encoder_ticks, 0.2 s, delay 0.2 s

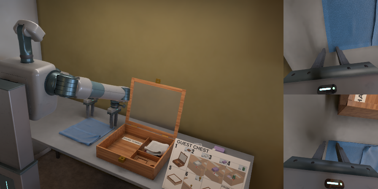R joints 69 22 -100 61 -96 68 -41, 679 -186 24, -8 1 -100, -99 13 8, 43. L joints 73 1 -117 34 105 -65 -64, 725 73 26, -8 1 -100, -99 13 8, 44. Torso joints 847. Base. Camera -888 -1053 1064, 86 35 -39, 40 -92 6
2834,2300,911,2745,958,2826,1584,43,2880,2054,722,2438,3245,1308,1317,44,847,0,0,2048

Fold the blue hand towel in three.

2824,2290,910,2722,954,2814,1574,43,2855,2029,728,2373,3240,1309,1285,44,846,0,0,2048
